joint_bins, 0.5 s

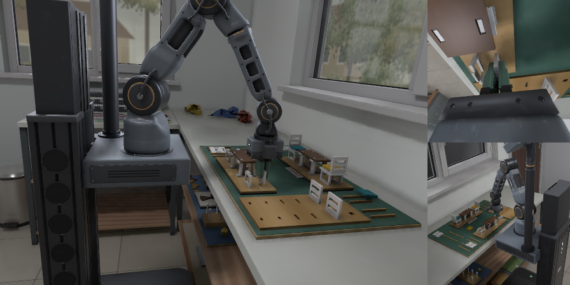R joints 19 26 127 0 27 -109, 395 -116 64, 0 0 -100, 100 0 0, 5. Torso joints 465. Base. Camera 49 -905 372, 23 94 -26, 97 -22 6

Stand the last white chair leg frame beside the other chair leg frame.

129 135 128 128 121 127 1 128 128 128 128
